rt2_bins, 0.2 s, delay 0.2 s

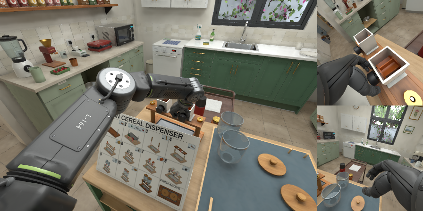R 574 -331 453, 20 50 -84, 98 -8 19, 26, tips 12 20 104, 20 58 105, 5 59 106, -8 34 55, -18 32 50. L 666 158 198, 16 -28 -95, -16 -95 26, 50, tips 13 -8 104, 20 -70 106, 6 -70 105, -8 -34 55, -18 -33 50. Base. Head 25 36. Camera 135 35 655, 73 34 -59, 42 -91 0

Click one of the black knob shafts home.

0 128 128 128 128 128 128 173 128 128 128 128 128 128 128 128 128 128 128 128 128 128 128 127 128 132 128 128 128 96 128 128 128 128 128 128 128 128 128 128 128 128 128 128 128 128 128 128 128 128
